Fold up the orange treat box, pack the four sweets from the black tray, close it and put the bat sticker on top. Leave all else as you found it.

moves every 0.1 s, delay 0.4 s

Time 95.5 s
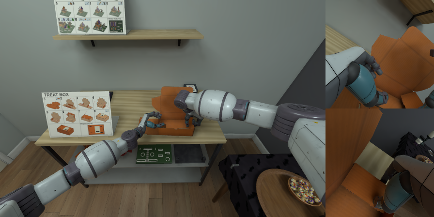C540 R550659400486599499599514504014t521533652i523581654m509554588e611574326 L497652405589530535531515406052t520478653i530407655m505405655e383626278

R500502501500500496500t502507499i501493499m500500499 L500510499498500500500t498501500m500499500
R499503501500501491500t501508499i501492498 L500517498497501501500m500500499e503503497
R499503501500502489500t501509498i501492498m500500498 L500518498497501501500t498501500m499501500e503505497
R498503501500502489500t501510498i501491498
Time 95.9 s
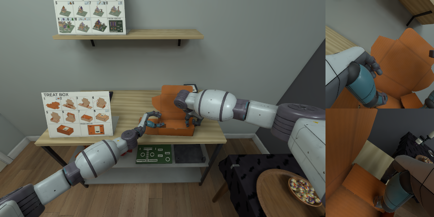C540 R550659400486599499599514504013t521534653i523581654m509554588e612574325 L497652405589530535531516406053t519479653i530407655m505404656e383626278

R499503502500502488500i501491498
R499502503500502488500t500510498i501491498m500500499 Lt492503500
R500502503500502488500t501511497i502489497
R500502503500502488500t501512497i502488496m500501498e478495510 Lt491504500m497497501
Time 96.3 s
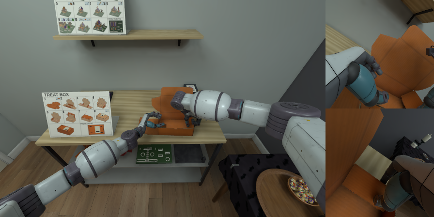C540 R550660401494600500600506504009t522537653i524578654m509554587e607574329 L497653405589531533530514406050t523477653i530407655m506407654e383626278

R501502503500501491500t502513496i502488496
Rt502514497i502487496 Lt490505499
Rt502515496m500500499 Lm496496501
Rt502516496i502486495m500500499 Lt489505499
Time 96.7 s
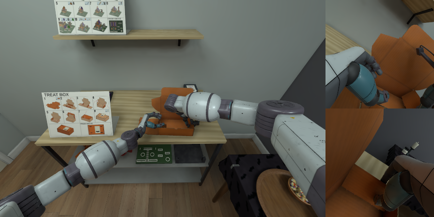C540 R551660401513599500599487500006t521538652i524575654m509554586e598575332 L497653405589531533530514406048t525476653i530407655m507408654e383626278

hold
R502502503t503518495i503485495m500500499 Lt489506500
R501505503500499496500t503519494i503484494m500500498e493495504
R501507503500498493500e486493507 Lt489506500
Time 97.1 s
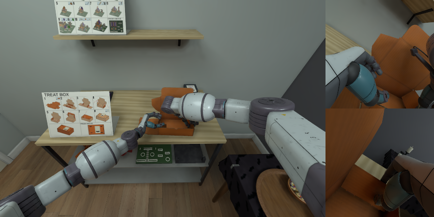C540 R551660401520598500598480499005t521539652i524575654m509555584e594574334 L497654405589531534530515406048t525476653i530407655m507408654e384627278

R500509503500498492500t503519494i503482493e484495507 Lt488506499m496496501
R500510503500498492500t503520494i503481493m500500499e484498506
R501511503e489501504 Lm497496501
R502511503499499497500t503520494i503479492m500500499 L499514502
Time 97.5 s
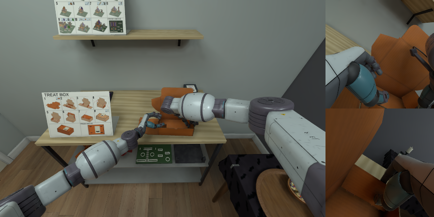C540 R550660401522598500598478500005t521540652i524574654m509555583e593573335 L497653405589531534531515406049t524477653i530407655m506407654e383627278

R502511503i504478491m500501499 Lt488506499
R502511503
R502511503t503520493i504477491m500500498
hold
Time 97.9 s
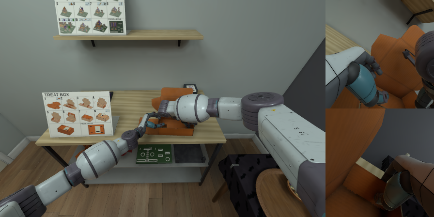C540 R551661402531595501595469502002t521543651i524575654m509555581e587571338 L498653406589531534531515406049t523476653i530407655m505407654e384627279

Lt487507500
hold
hold
Lt486507499
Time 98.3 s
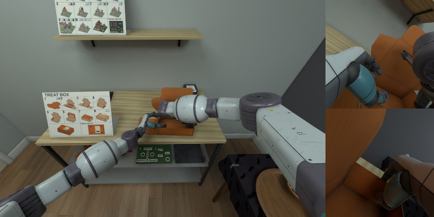C540 R550662402533595501594467502000t522545651i525574654m509556580e586572338 L498653406589531534531515406049t523476653i530407655m506407654e384627279

hold
Lm498496502
Lt486508499
hold
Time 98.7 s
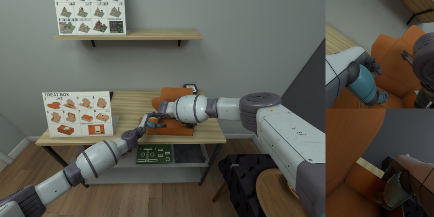C540 R551662402533595501594467502000t522546651i524574653m509556579e586572338 L498653406589531534531514406050t523477654i530407655m506407654e384627279

hold
L499514502t486508498
hold
Lm497496501
Lt485508499
hold
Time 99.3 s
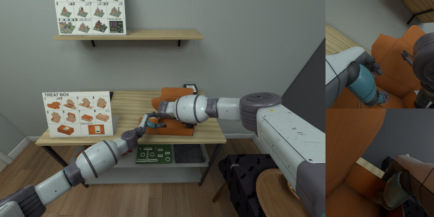C540 R551662402533595501594467502000t521546651i524574653m509556579e586572338 L498653405589531534531514406050t523477654i530407655m506407655e383627279

hold
hold
Lm498495500
hold
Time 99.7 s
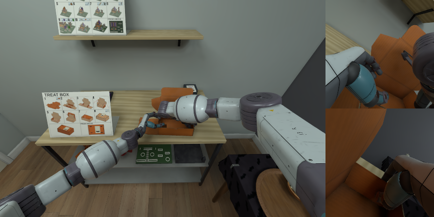C540 R551662401533595501594467502000t521546651i524574653m509556579e586572338 L498653406589531534531514406050t523477653i530407655m506407655e383626279

R502508503
R502507503 Lm498495501
R501506503 Lt485507498
hold
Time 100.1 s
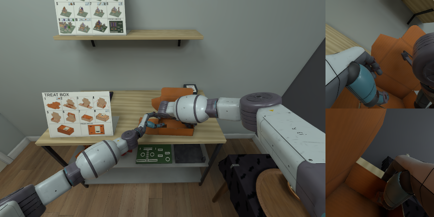C540 R551662401533595501594467502000t521546651i524574653m509556579e586572338 L498653406589531534531514406050t523478653i530407655m505407655e383626279

R501506503 Lt485506499m498495502
hold
Lt485506499m498494502
hold
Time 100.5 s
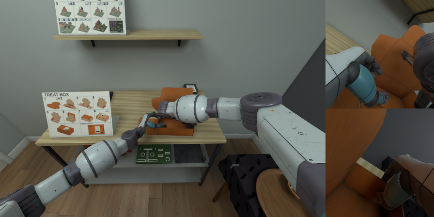C540 R551662401533595501595467502000t521545651i524574653m509556579e587571338 L498653405589531534531514406051t523478653i530407655m506407654e383626279

hold
R501505503e499497501
R501504503e498493503
R501503503e498492503
Re498492502
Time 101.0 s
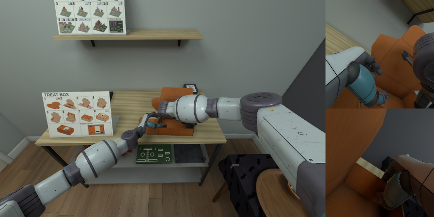C540 R551662401533595501594467502000t521545651i524574653m509555579e586571338 L498653405589531534531514406050t523478653i530407655m506407654e383626279

R501503503 Lm499494502
Lt485505498
Lm499493502
Lm498493502
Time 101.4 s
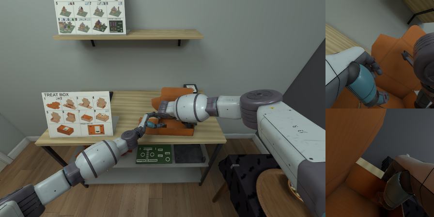C540 R551661401533595501595467502000t521545651i524573653m509555579e586569338 L498653405589531534531514406050t523478653i530407655m506407654e383626279

hold
hold
R501506502t503515495i503483494 L499512501
R500509502t502512496i502487496 L499510501t485507499m498492501
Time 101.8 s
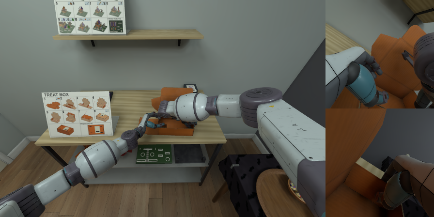C540 R551661401532595501595468502000t521545651i524573653m509555579e586568339 L497653405589531534531513406049t523477653i530407655m506408655e383626279

R500511502500499499500t502509497i502489497 L499509501e502504496
R501514502t502507498i502490497 L498508501e502505495
R501516502499499499500t502506498
R501518502t502507499i502489497m500500501 Lm499496501
R501518502t501506499i501490497 Lt488507500m499498501
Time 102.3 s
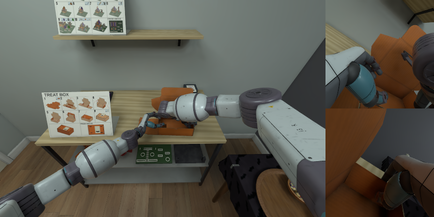C540 R551662401533595501595467502000t521545651i524574654m509555579e585568339 L498653405589531534531513406049t521476653i530407655m505407655e383626279

Rt501504499 Lt498500500i500502500m500501499
Rt501503499i501490497 L499510502t501494500i500504500m501504499
Lt501490498i500506499m500506498
Lt500493499i500504499
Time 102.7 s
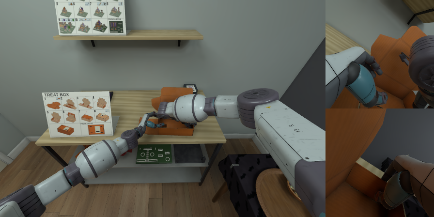C540 R551663402534594501594465503000t522548651i525574654m509556576e584569340 L497653406589531533531513406053t520477653i530407655m505402655e383626279

R501515502t500501500i501493498 Lt498500500i499500500m499503500
R501516502500500499500t500499501i501495499 Lt498504501i500497501m499500501
R500516502500500498500t500497501i500496499 Lt498506501
R500517502500499498500i500497499 Li500498500
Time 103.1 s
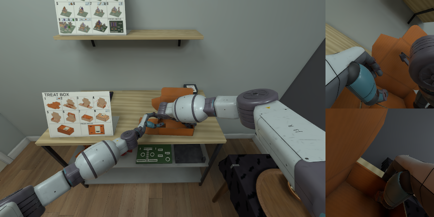C540 R551663402535594501594465503000t522548651i524574654m509557576e584569339 L497653405589531533530514406040t523470652i530412654m507407654e383627278

R500518502500499497500t500497500m500499503 Li500498500
R500518502499499497500i500497499m500498504 Lt498504500m500498501
R500518502499500498500m500498505 Lt498504500
R501518502t500499501i500497500
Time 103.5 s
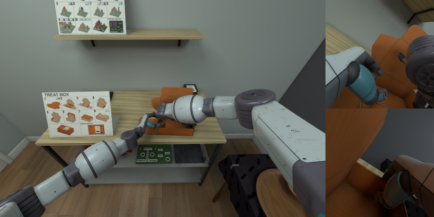C540 R551663402538593501593462502000t522546652i524575654m509557577e582570340 L497653405589531533530514406041t524471653i530410655m506409654e383627278

Rt500499501m500498504 Lt497504500
R502518502500499501500m500498504
hold
Rm499499504 Li500499500
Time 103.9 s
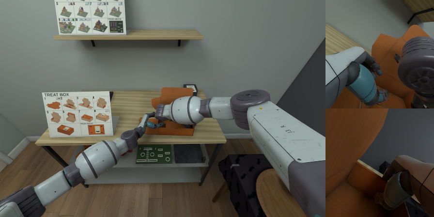C540 R550663402542591501591458502003t521543652i524577655m509556579e579571340 L497653405589531533530514406044t524473653i530408655m507409654e384627278

Rm499499504 Lm499498500
Rm500499505
Rm500499505
hold
Rt500499500
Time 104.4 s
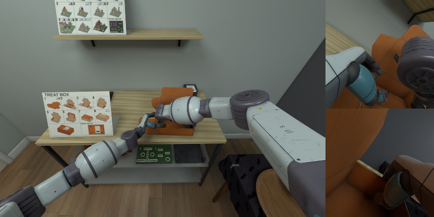C540 R550663402542591501591458502004t521542653i523579655m509556580e579571340 L497653405589531533530514406045t524474653i530408655m507409654e384627278

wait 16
R504513502500499505500m500500503
R505508502499499509500t500497500i500497499
R506504502499499510500t500491500i499504499m500497506e521492496
R505499501500499509500t500486500i499511499m499499510
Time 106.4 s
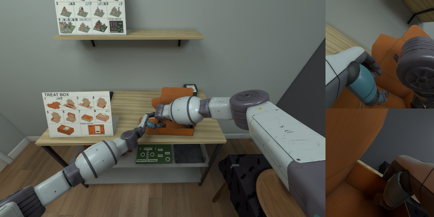C540 R550663402542591501591458502005t521541653i523579656m509555581e579571340 L497653405589531533530514406046t524474653i530407655m506409654e384627278

R505495501500500509500t500487501i498512500
R503492500500500510500i499508500m499501507
R502488500499500509500
R502486500499500510500m500501502
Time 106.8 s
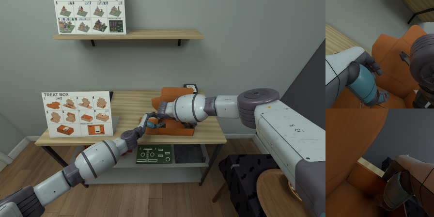C540 R551662401533595501594467503010t521536653i523580655m509553584e584569338 L497653405589531533530514406045t524475653i530407655m506410653e383626277

R502480500499500512500
R504473500499500514500e532482490
R505469500499500516500e534480488
R505470499498500515500e532484487
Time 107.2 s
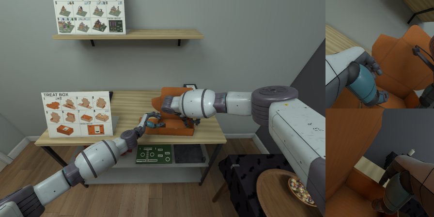C540 R551658401521598501598478503026t521526654i522590655m508554593e593564336 L497653405589531533530514406046t523475653i530407655m506410653e383626277

R503482500498500510500
R500496500
R499503501
hold
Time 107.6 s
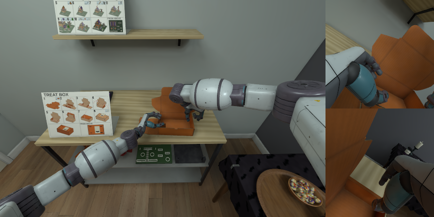C540 R552644401499600501600501503027t521525654i522591655m508554593e607557332 L497653405589531533530514406046t523475653i530407655m506410653e383626277

hold
hold
Rt500494501i500508502m500501506
Rt500481501i502521502m499508530
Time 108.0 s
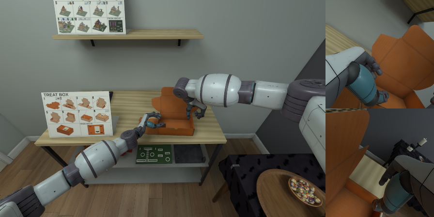C540 R552640401493600500600507503027t521525654i522591655m508554593e612555330 L497653405589531533530514406046t524475653i530407655m506410653e383626277

Rt501473501i504530500m497538554
Rt501472498i504529497m499567552
Rt501478497i503514498m502559532
Rt500487497i504508498m499535507
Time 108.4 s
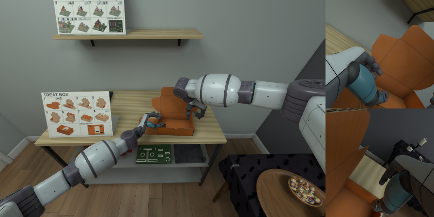C540 R552640401493600500600507503029t521524654i522593655m508554594e611555330 L497653405589531533530514406046t524475653i530407655m506410653e383626277

Rm499518499
hold
hold
hold
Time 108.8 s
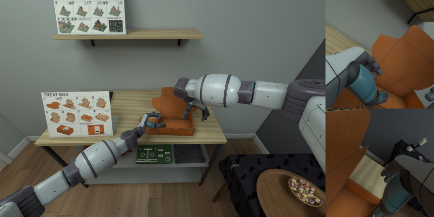C540 R552640401493600500600507503106t522493654i527627654m507612655e612555330 L497653405589531533530514406046t524475653i530407655m506410653e383626277

hold
hold
hold
hold
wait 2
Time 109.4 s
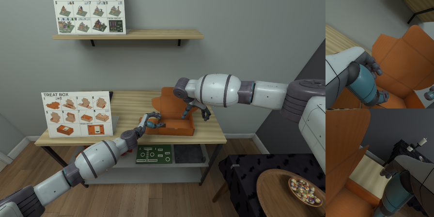C540 R552640401493600500600507503119t521486652i530627654m506630654e612555330 L497653405589531533530514406046t524475653i530407655m507409653e383626277

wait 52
R502499501499480500500t500508501i500498500m500496500 L504506500t497502500m499497501
R505498501498460501500t500511501i500495500m500492500e527484485 L507505500t497504500i500498500m499495501
R507496501497452502500t500513501i500492500m500489501e534481480 L507502500t497506500i500496500m499493501
R506496501497452502500t500511500i500495498m500489500e535484477 L505497500t498507500i500495500m499492501
R505498500497452502500t500511500m500489500e535488475 L501491501498499501500t499506500m499492501
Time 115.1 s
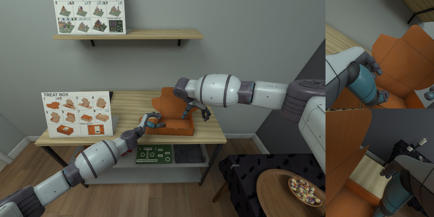C540 R552641401493600499600507507119t521487652i530627655m506630654e612555330 L497653404589531533530514406046t524475653i530407655m507410653e383626277

R504496500498452502500t500506500i500496499m500489500e534489474 L495485502497498503500t499505501m499494501
R504495499498453502500t500506500i500495500m500495500e531491474 L485482501494497508500t499501500m500499500e472459522
R504497498497454502500i500494500m500495500e527493476 L476484500491494513500e468450523
R505496499498457503500i500495500m500496500e522493480 L474484501489494515500t500499500e473450521
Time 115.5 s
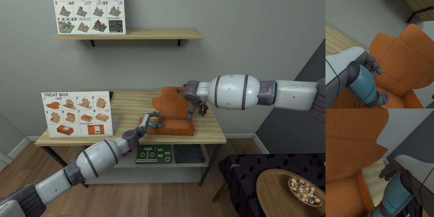C540 R554639401495599490571510569094t522502653i529616655m506617654e624548323 L499652404589532533531513406057t522480653i530403655m506404654e383626278

R505498499498460503500t500499500i501500500m499500500e515489485 L476487501489494515500e479454520
R504499500498463502500t500505500i500497500m500499500e510490490 L478489501489495514500e484457520
R503498501498466502500t500501500i500499500m500499500e506495494 L480491502490496513500
R502499500498467502500t500502500i500498500m500499500 L483492502490497512500
